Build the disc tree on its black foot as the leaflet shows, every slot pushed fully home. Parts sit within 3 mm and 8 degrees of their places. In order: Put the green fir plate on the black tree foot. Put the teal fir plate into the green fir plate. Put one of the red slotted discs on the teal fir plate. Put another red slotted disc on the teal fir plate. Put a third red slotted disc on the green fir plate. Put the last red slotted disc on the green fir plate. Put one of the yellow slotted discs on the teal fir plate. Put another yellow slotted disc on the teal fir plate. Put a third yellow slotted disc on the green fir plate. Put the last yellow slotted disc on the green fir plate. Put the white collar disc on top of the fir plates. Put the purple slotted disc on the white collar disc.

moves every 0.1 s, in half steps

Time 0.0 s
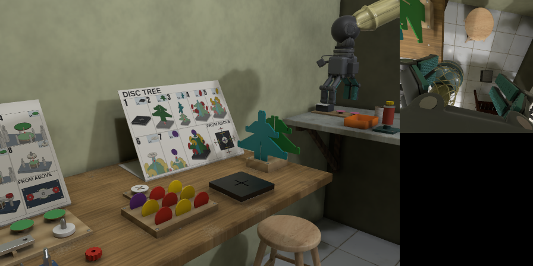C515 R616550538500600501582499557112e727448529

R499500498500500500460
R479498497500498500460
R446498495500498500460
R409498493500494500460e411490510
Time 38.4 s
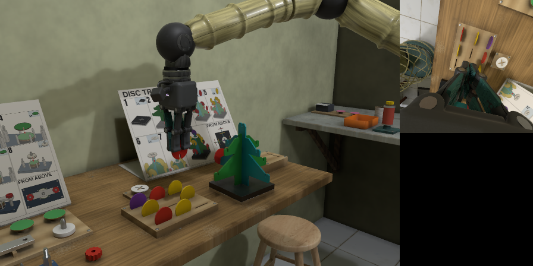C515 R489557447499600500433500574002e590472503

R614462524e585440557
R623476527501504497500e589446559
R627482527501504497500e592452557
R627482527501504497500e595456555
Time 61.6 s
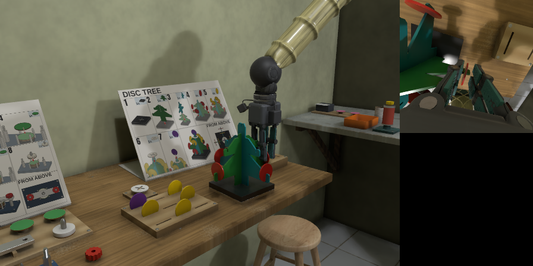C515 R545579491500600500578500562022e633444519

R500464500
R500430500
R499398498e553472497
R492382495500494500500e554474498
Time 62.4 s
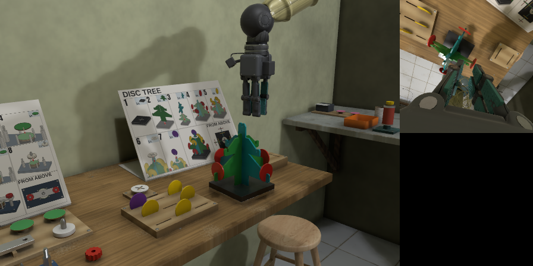C515 R535545484500600500557500582022e640440518

R407502441500426500500e407552504
R411508444500424500500e409554500
R415510443498424501500e411558496
R415512443499424503500e414560492
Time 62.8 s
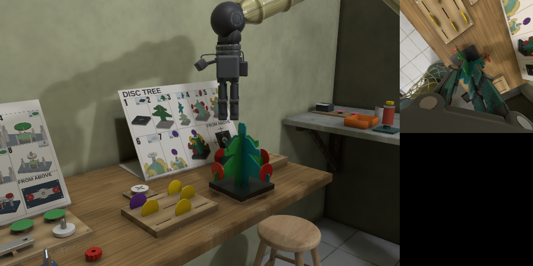C515 R516545471501600500505500600022e621451517

R413516444499424503500e412562486
R412528443499426503500e409566478
R416554445501428502500e408574476
R428580452501434502500e415580479
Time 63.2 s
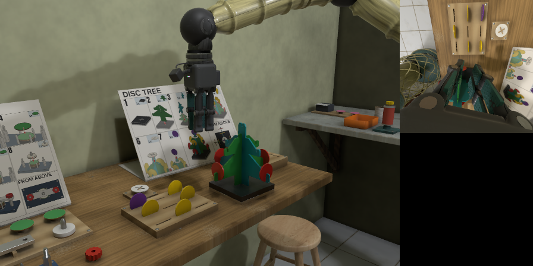C515 R498552460501600500452500588022e602466513

R450606468498452501500e433576489
R474622481498472501500e451570498
R490628492499488503500e463562505
R498622497e470554505
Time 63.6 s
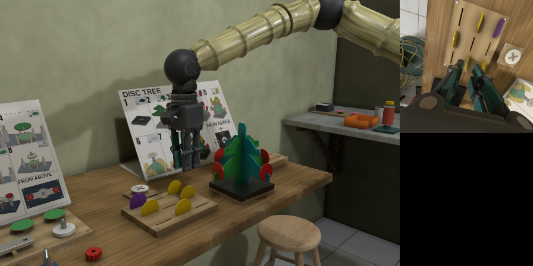C515 R491576455501600500432501573022e590481512

R499598498e479544504
R502568499e485532503
R503534501
hold
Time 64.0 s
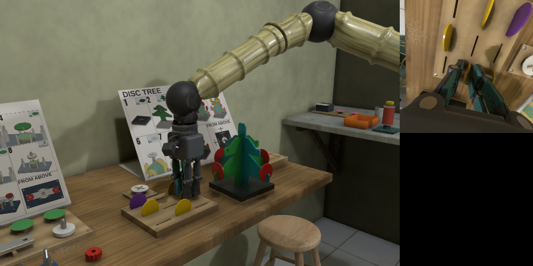C515 R491591455500600500432500573022e586488512

hold
R500500500500500500478
R500500500
hold
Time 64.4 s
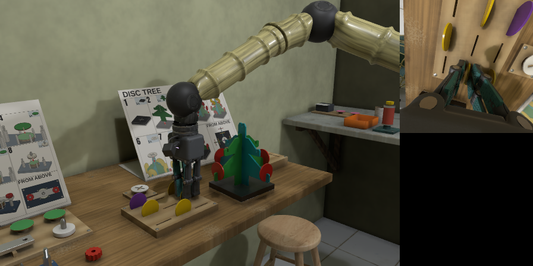C515 R491592455500600500432500573008e586488512

hold
hold
R500478500
R500448500
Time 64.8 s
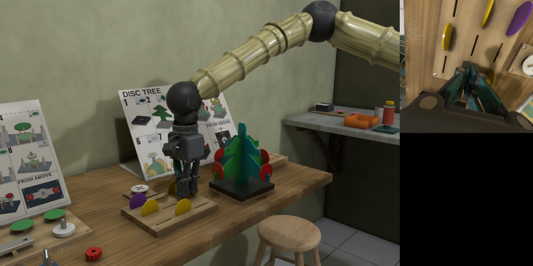C515 R491590455500600500432500573002e587487512

R500412500e521460499
R503388501e528452499
R511380510e537448505
R525382527500502500500e549446516
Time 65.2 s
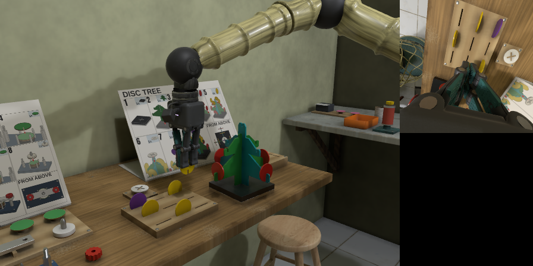C515 R492568455500600500432500573002e593477512

R544400550500504500500e563448535
R564430573499506498500e578456554
R575452585499506498500e585466564
R581464591501506497500e591474567
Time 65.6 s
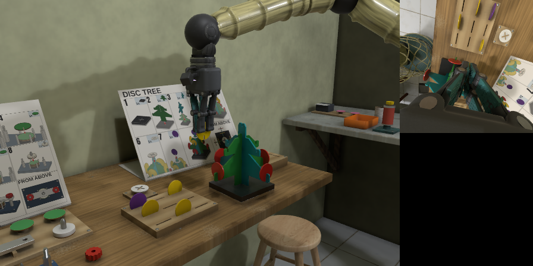C515 R504551469499600500435500576002e609467523

R580482589e587484563
R574502583502504499500e582494559
R553528559
R525548527499502498500
